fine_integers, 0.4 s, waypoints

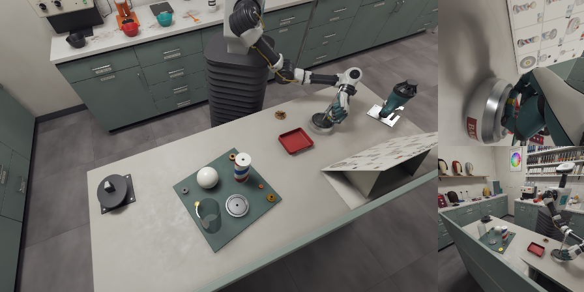R 488 -314 52, -62 -39 -68, 53 -85 0, 2, tips 19 34 106, 19 57 108, 7 45 63, -10 43 56, -22 41 51. Base. Camera 187 -1112 841, -18 54 -82, 96 27 -4
48769,-31446,5240,25857,7391,-11271,193,1851,3396,10578,1869,5705,10796,650,4475,6250,-971,4264,5597,-2181,4135,5101,0,0,0

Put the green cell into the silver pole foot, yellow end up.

48819,-31452,5361,25863,7383,-11291,550,1838,3083,10603,1818,5994,10791,652,4446,6272,-1061,4245,5568,-2145,4137,5093,-18,15,1
